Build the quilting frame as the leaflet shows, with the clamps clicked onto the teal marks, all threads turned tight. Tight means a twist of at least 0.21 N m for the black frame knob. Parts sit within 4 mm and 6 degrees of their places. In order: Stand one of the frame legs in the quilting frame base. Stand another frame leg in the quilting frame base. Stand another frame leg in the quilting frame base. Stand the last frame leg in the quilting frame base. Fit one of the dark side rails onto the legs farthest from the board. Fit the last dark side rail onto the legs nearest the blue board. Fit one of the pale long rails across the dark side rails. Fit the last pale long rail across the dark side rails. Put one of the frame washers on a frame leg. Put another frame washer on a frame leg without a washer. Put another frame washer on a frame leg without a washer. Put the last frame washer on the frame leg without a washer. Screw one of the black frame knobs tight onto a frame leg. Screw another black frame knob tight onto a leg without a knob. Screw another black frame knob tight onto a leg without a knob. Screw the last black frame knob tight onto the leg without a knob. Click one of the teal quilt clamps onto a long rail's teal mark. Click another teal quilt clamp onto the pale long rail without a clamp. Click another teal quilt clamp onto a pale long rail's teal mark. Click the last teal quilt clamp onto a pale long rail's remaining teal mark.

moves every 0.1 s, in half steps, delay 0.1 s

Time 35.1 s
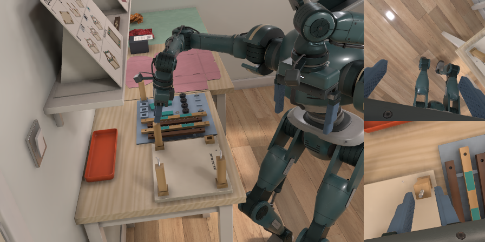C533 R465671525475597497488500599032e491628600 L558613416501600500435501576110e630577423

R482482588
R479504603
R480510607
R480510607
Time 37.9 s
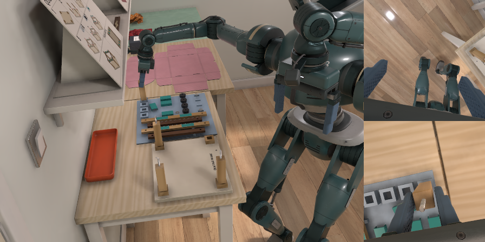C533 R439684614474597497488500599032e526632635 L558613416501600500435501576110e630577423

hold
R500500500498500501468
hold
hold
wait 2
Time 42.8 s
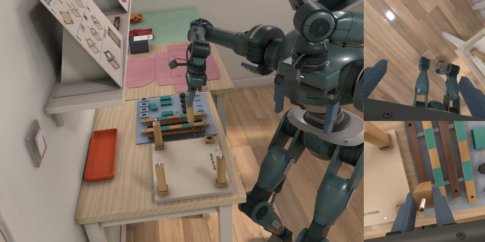C533 R494673546476597496488501599025e509630623 L558613416501600500435501576110e630577423

hold
hold
hold
R501500497
R503500492502500499500
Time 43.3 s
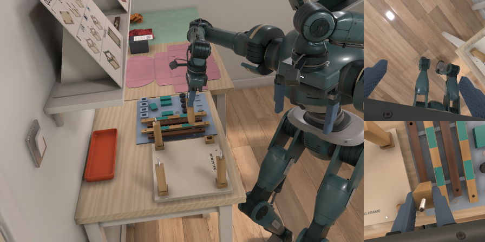C533 R495673546476597496488501599025e508630623 L558613416501600500435501576110e630577423

R504500494
hold
hold
R500500500
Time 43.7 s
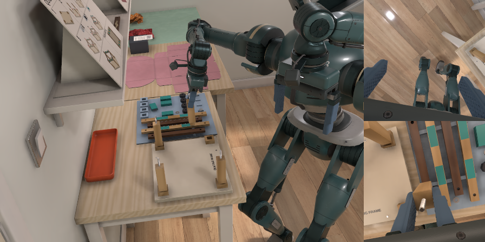C533 R495673545476597497488500599025e507629621 L558613416501600500435501576110e630577423

hold
hold
R500494500
R500490500
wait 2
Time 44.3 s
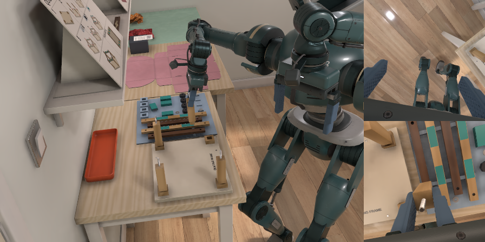C533 R495672545476597497488500599025e506629621 L558613416501600500435501576110e630577423

hold
R507498488
R508498485
hold
hold
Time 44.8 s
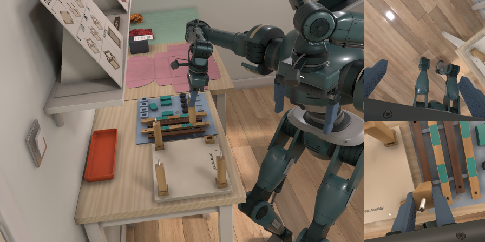C533 R496672543476597497488500599025e504629619 L558613416501600500435501576110e630577423

hold
R503502496
R504502494
R502500495
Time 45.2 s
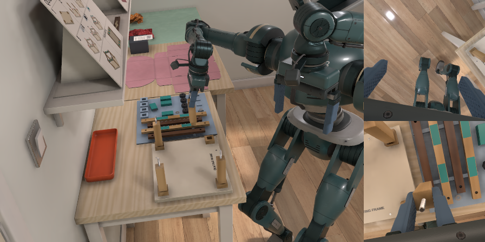C533 R496672543476597497488500599025e504629619 L558613416501600500435501576110e630577423

hold
hold
B499501500
B493505500
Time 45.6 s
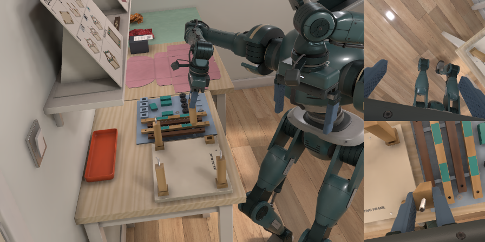C533 R497672542476597497488500599025e504629618 L558613416501600500435501576110e630577423

B483511500
B477516500
B480514500
B490507500
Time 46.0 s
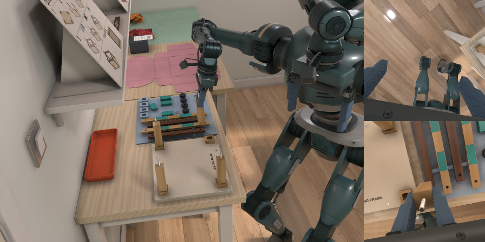C533 R506672543476597497488500599025e511629619 L567613417501600500435501576110e637577424

hold
hold
hold
hold
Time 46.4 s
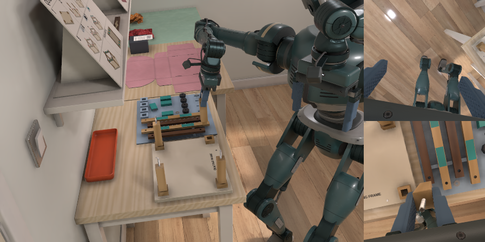C533 R507672543476597497488500599025e514629619 L568613417501600500435501576110e640577424

hold
hold
R504508485
R509514467
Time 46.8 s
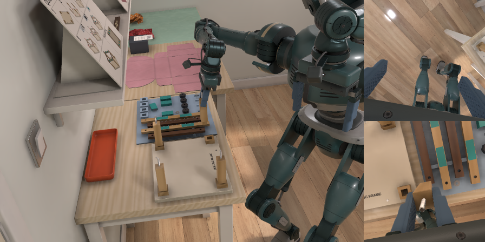C533 R507673542476597497488500599025e513629618 L568613417501600500435501576110e640577424

R513514449499500503500
R515508439
R514504447498500501500
R510502462
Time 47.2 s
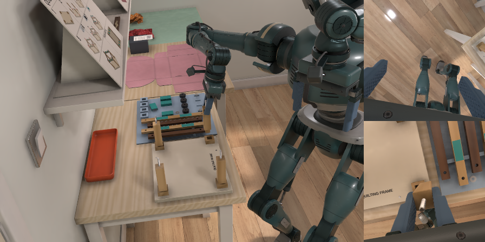C533 R510675532475597497488500599025e505628608 L568613417501600500435501576110e640577424

R504500480498500501500
hold
hold
hold
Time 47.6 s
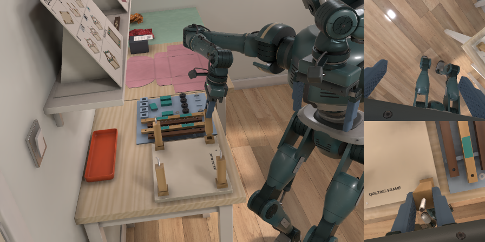C533 R511675528475597496488501599025e502628602 L568613417501600500435501576110e640577424

R503502501
R503508501
R501510502
R500510500
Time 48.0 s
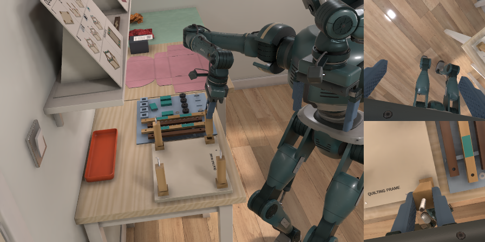C533 R511676528475597496488501599025e502628602 L568613417501600500435501576110e640577424

R500510500
R500512500
R500512500
R500512500
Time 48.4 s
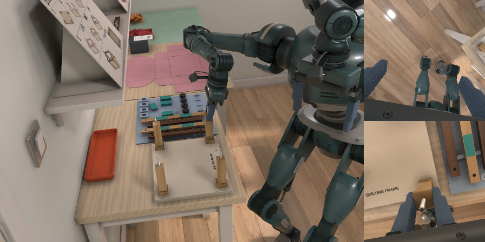C533 R511679528475597496488501599025e502629602 L568613417501600500435501576110e640577424

R500510500
R500510500
R500512500
R500512500
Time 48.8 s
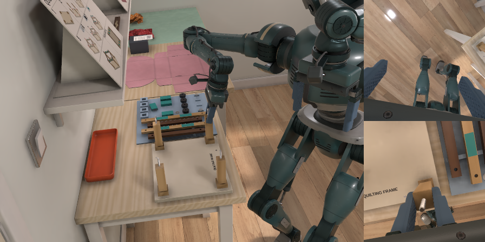C533 R511681528475597496488501599025e502630602 L568613417501600500435501576110e640577424

R500510500
R500500500
hold
hold
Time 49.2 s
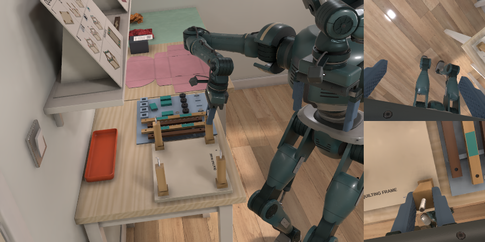C533 R511682528475597496488501599025e502630602 L568613417501600500435501576110e640577424

hold
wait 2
R500500500500500500510
R500500500500500500505
hold
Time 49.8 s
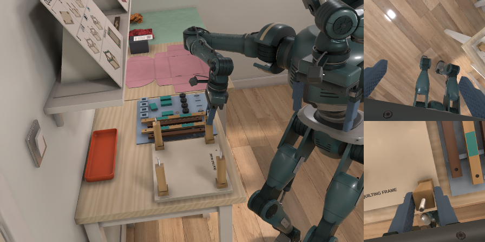C533 R511682528475597496488501599033e502630602 L568613417501600500435501576110e640577424

hold
hold
R504486500
R510462502
R506438504
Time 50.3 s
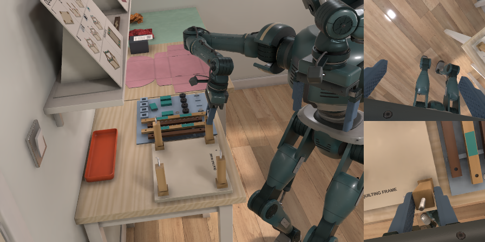C533 R512680528475597496488501599030e502629602 L568613417501600500435501576110e640577424

R497422508
R476438525502500495500
R450472548504500485500
R441514557503500479500
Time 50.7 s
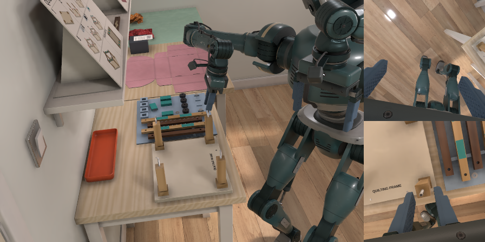C533 R509666532478597497488501599030e506627609 L568613417501600500435501576110e640577424

R447550552501500479500
R461574539502500481500
R474584528503500483500
R484576519502500486500
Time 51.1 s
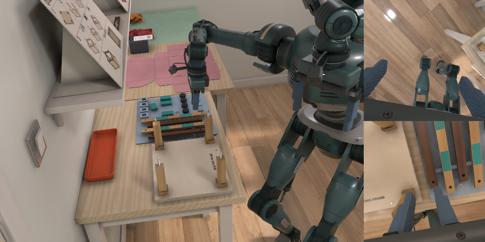C533 R499676541492600498488501599030e512630617 L568613417501600500435501576110e640577424

R491558513502502490500
R495534507502502495500
hold
hold
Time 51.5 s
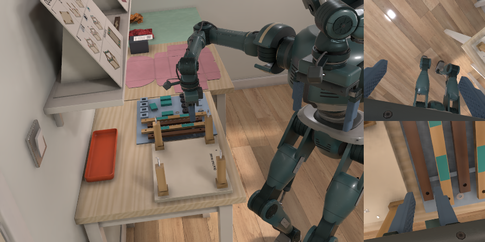C533 R496689544500600500489500599030e513631618 L568613417501600500435501576110e640577424

hold
hold
R479514497
R455528495
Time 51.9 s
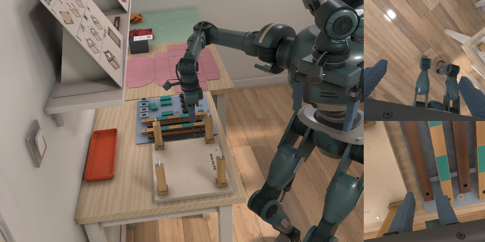C533 R496689544500600500489500599030e513631618 L568613417501600500435501576110e640577424

R440540495499498498500
R436544495
R452542497
R471538496
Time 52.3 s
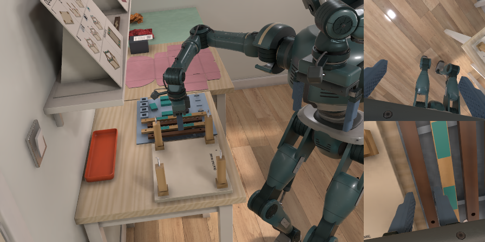C533 R482699543501600499488501599030e509633613 L568613417501600500435501576110e640577424

R488536499499500503500
R497532499
R500520500
R500506500
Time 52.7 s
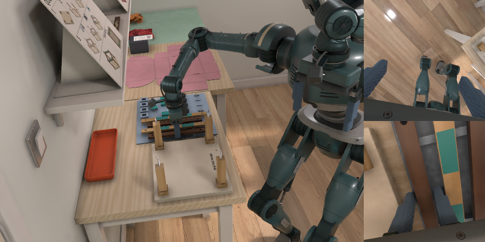C533 R481706542500600499488501599030e508635612 L568613417501600500435501576110e640577424

hold
hold
R500500500500500500470
hold
hold
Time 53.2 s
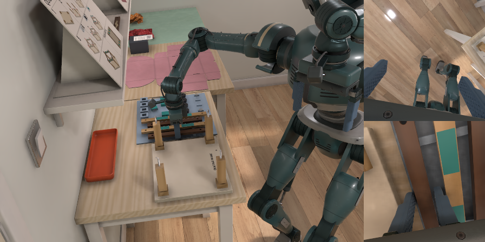C533 R481706543500600499488501599029e508635612 L568613417501600500435501576110e640577424

hold
hold
hold
R500472500e499488503
R501440497
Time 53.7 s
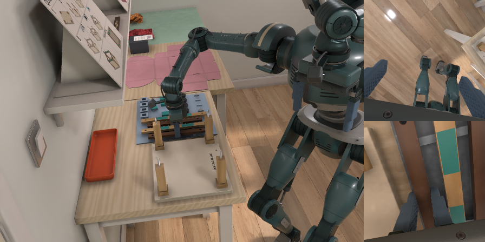C533 R481705543501600499488501599021e508634612 L568613417501600500435501576110e640577424

R501416493
R503404488
R503396483
R505396478
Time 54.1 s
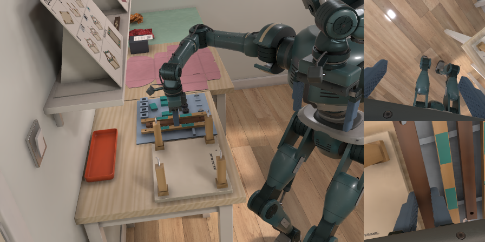C533 R481689541500600499488501599021e508631612 L568613417501600500435501576110e640577424

R507408459
R511426435
R515458411e460478422
R517486397
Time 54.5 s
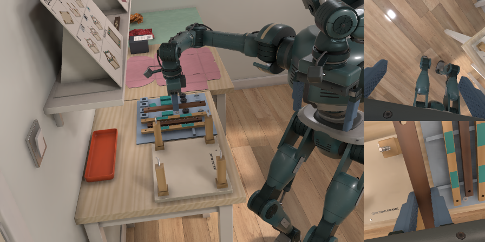C533 R482668532500600499488501599021e503628604 L568613417501600500435501576110e640577424

R520498393
R520504393
R520504393
R520502393
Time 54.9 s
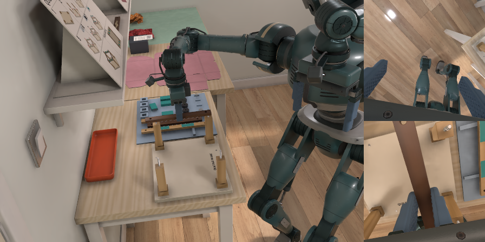C533 R487667506500600500488500599021e494625577 L568613417501600500435501576110e640577424

R520502393e495490398
R520504393e503488401
R520502393
R518502398
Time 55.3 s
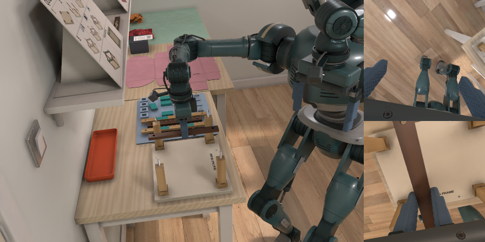C533 R492668482501600500488500599021e495623554 L568613417501600500435501576110e640577424

R516502417
R511502444
R504502471
hold
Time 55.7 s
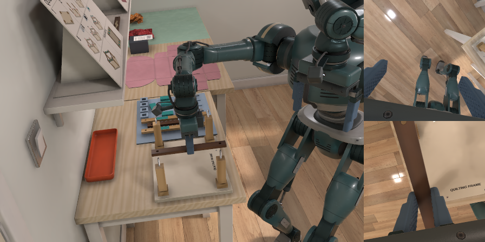C533 R495668467500600500488500599021e498623542 L568613417501600500435501576110e640577424

R500500500
hold
hold
R500504500
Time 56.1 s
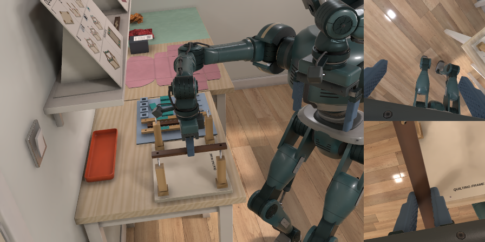C533 R495668466500600499488501599021e498624541 L568613417501600500435501576110e640577424

R498510501
R498512501
R500510500
R502510499
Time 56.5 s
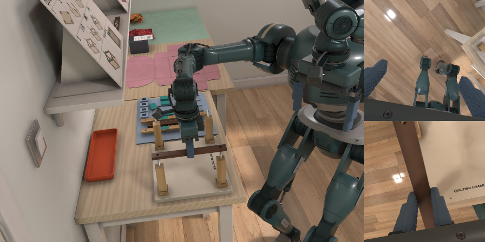C533 R495670466500600499488501599021e498625541 L568613417501600500435501576110e640577424

R500512500
R500512500
R500512500
R500510500
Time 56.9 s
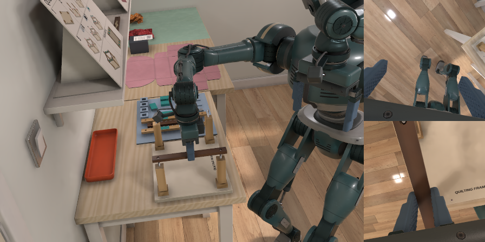C533 R495673466500600499488501599021e498626541 L568613417501600500435501576110e640577424

R500510500
R500510500
R500512500
R500512500
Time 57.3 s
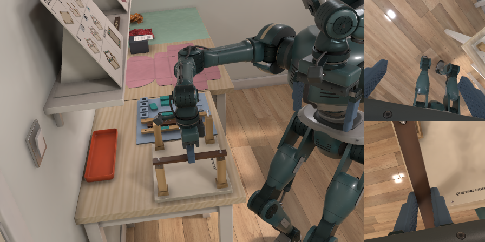C533 R495675466500600499488501599021e498627541 L568613417501600500435501576110e640577424

R500510500
R500510500
R500512500
R500510500
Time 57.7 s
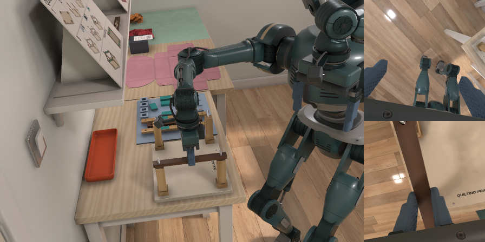C533 R495678466500600499488501599021e498629541 L568613417501600500435501576110e640577424

R500506500
hold
R500500500
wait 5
R500500500500500500510
R500500500500500500507
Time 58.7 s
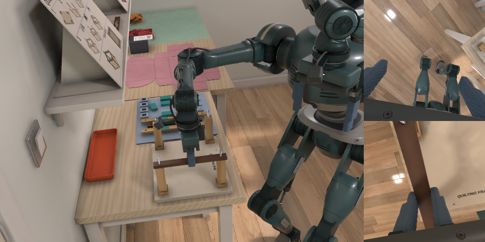C533 R495678466500600499488501599021e498629541 L568613417501600500435501576110e640577424

hold
hold
hold
hold
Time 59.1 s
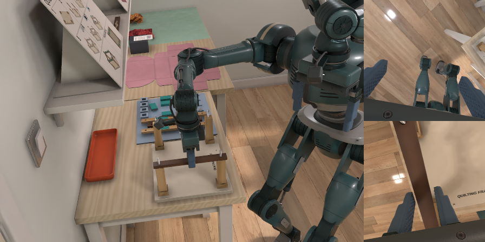C533 R495678466500600499488501599031e498629541 L568613417501600500435501576110e640577424

R500496500
R500472500
R501448506
R500452538
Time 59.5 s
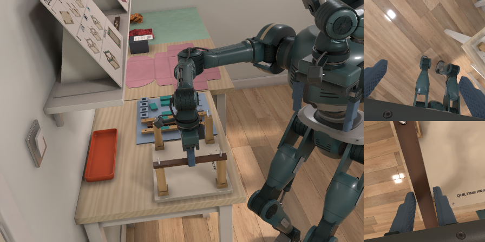C533 R495676466500600499488501599028e498628541 L568613417501600500435501576110e640577424

R497472572
R497498595
R498518603
R498526607e492510608
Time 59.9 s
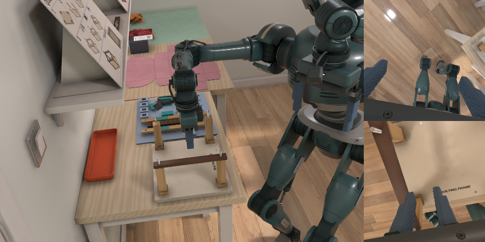C533 R495670482500600499488501599028e494627561 L568613417501600500435501576110e640577424

R498526607
R499526609
R499526609
R498526607
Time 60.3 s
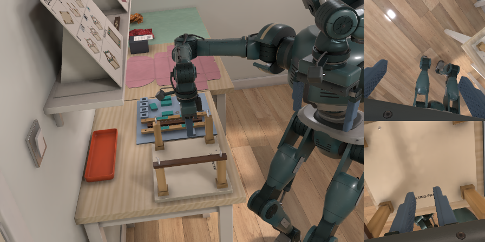C533 R494675506500600499488501599028e496629585 L568613417501600500435501576110e640577424

R498528607
R499528609
R499526609
R500524606
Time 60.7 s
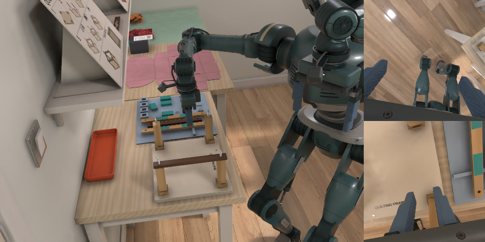C533 R494680527500600499488501599028e502631603 L568613417501600500435501576110e640577424

R500524606
R500524606
R500524602
R500520582
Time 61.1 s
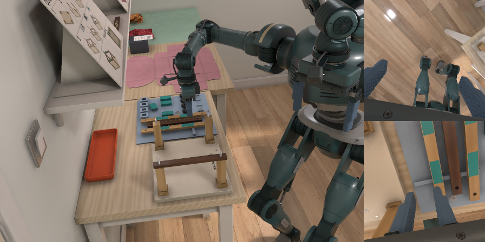C533 R494686553500600499488501599028e522630627 L568613417501600500435501576110e640577424

R499514558
R499508531
hold
hold
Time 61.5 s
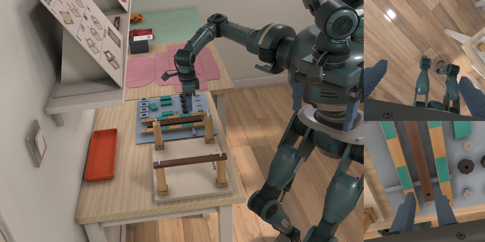C533 R494689564500600499488501599028e528628631 L568613417501600500435501576110e640577424

hold
hold
R479510499
R458524496
